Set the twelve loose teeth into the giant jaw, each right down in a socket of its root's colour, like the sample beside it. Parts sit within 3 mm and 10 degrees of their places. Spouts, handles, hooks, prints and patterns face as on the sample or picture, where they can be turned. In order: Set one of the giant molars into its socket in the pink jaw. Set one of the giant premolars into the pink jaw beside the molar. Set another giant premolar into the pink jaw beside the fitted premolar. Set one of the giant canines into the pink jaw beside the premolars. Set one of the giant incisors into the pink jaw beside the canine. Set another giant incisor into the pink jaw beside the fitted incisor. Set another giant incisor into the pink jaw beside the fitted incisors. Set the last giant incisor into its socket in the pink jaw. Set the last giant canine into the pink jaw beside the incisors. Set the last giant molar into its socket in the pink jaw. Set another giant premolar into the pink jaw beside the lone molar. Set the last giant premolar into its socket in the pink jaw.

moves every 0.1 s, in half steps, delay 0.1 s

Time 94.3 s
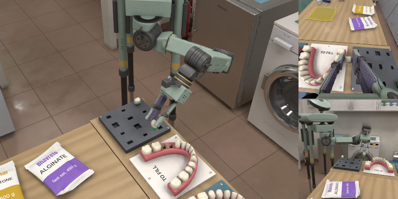C542 R505708454442570457440500580023e575714549

R525502472500540498500
R528506470500538500500
R525518472498534500500
R521538475498526500500
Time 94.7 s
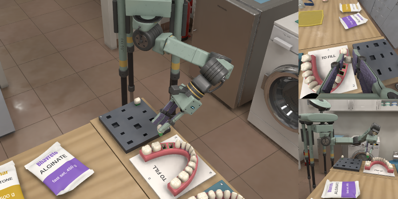C542 R510709449433570475465499594023e569713539

R515544482500516500500
R508536491
R502520498500502498500
hold
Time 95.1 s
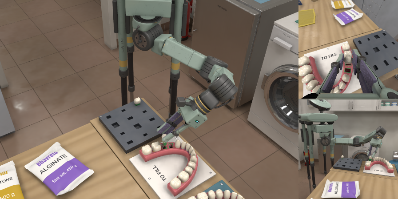C542 R513716445430569484478500598023e565715535

hold
hold
R500506502
R498512502
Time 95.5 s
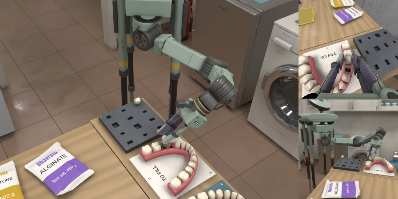C542 R513718445430570485478500598023e566715535

R500520500500500502500
R500522500
R500524500
R500528500
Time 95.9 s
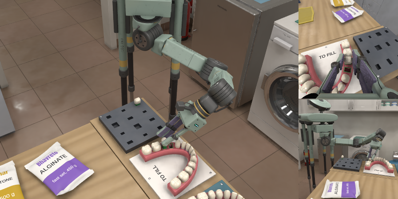C542 R513721445430569484478500598023e566718535

R500528500
R500522500
R500510500
R500502500
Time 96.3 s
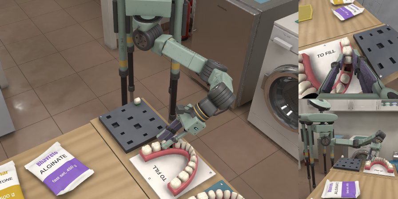C542 R513724445429569484478500598023e566720536

hold
R500500500
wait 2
R500500500500500500514
hold
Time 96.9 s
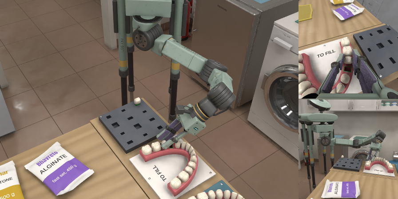C542 R513724445430569484478500598023e566720536

hold
hold
hold
hold
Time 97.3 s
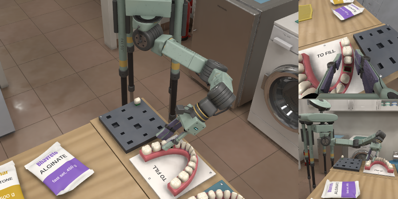C542 R513724445430569484478500598037e566720536

R500492500
R500476500
R494460511500494498500
R485450530500486498500
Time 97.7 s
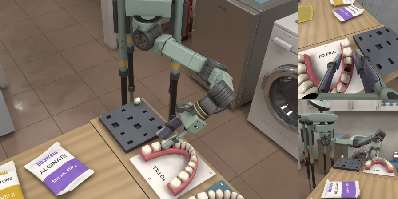C542 R513721445430569484478500598037e566719536

R480456543500476500500
R480476545500468500500
R480494543500462500500
R481500539500460500500
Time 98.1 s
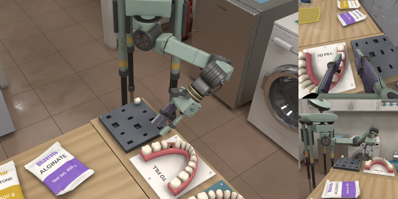C542 R509714453435570471460500592037e572717543

R483500538502462500500
R483500536502462498500e521498540
R483500536502462498500e520492538
R483500536500462500500
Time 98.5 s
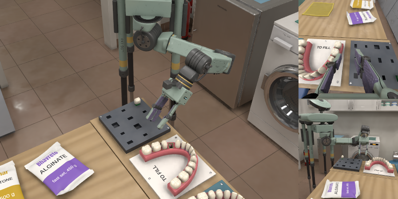C542 R506714461446571455436500577037e578718554

R483500538502460500500
R483498538502460500500
R483500538502460500500
R483500538502460500500
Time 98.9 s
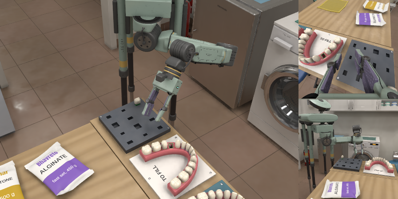C542 R502714469461571442417500556037e581713561

R485500536502462500500
R483500536502462498500
R483500536502462500500
R483500538502462500500
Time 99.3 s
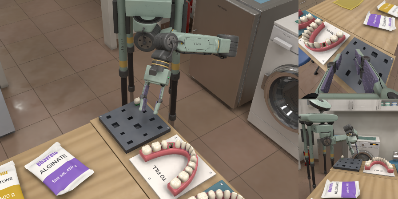C542 R499714476479572434405500531037e582704564

R485500538502460500500e483444479
R483500538502460500500
R483500538502460500500
R483500538502460500500
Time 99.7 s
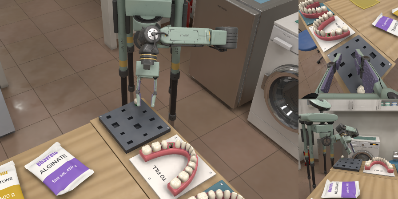C542 R495714484498573431400500503037e579692560

R483500538502460500500
R483500538502462500500
R485502538502460500500
R485502538502460500500
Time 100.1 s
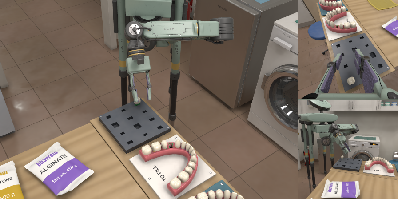C542 R492714492517573434403500475037e571678553

R482508542502460500500
R479516547502462500500
R480532543502468500500
R486552532502478500500
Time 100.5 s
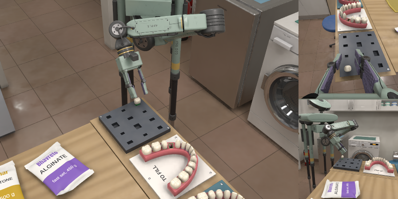C542 R488717501534574441413500450037e559666545

R493556517502488500500
R497542508
R498522502
hold
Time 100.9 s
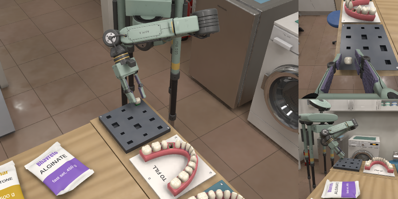C542 R487726504538574445418500443037e552663540

R500502500
hold
hold
R500500500500500500462
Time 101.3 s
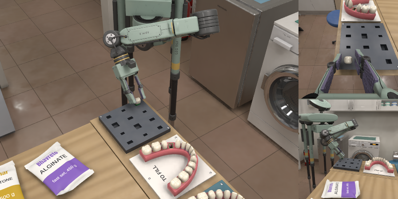C542 R487727504538574445418500443037e552664540

hold
hold
hold
hold
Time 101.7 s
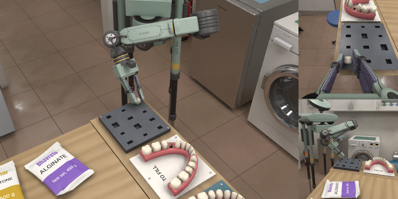C542 R487727504538574445418500443024e552664540

hold
hold
hold
R500492500
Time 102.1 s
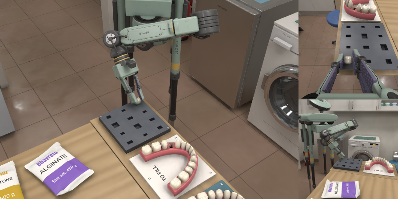C542 R487727504538574445418500443023e552664540

R500478500
R503456496500504500500
R506436489500512500500
R510434479500522500500
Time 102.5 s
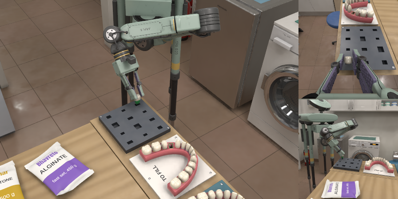C542 R487721504537574444416500445023e553663541

R515448470500532500500
R519466465500538500500
R519478463500538500500e560566529
R519484463498540500500
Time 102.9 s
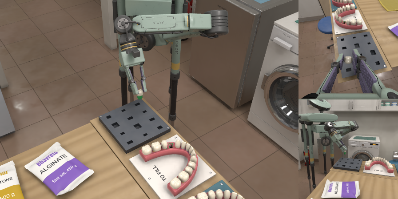C542 R490711498523575438406500465023e564669549

R519490463498540500500
R521494461498540500500
R521498461500538500500
R519500461500538500500
